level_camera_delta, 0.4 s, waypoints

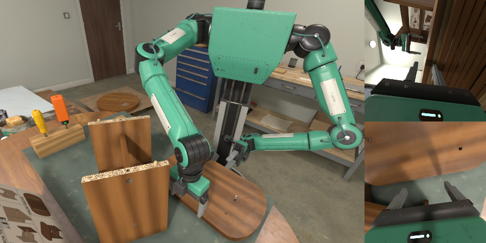R 47 522 373, 1 100 1, 75 0 -66, 100. L 231 563 591, -65 -3 -76, -2 100 -2, 38. Base. Camera 772, 3 53 85, 100 -6 0

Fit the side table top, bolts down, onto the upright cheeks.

R500533503500499500500 L497504503503502500502 B500500500
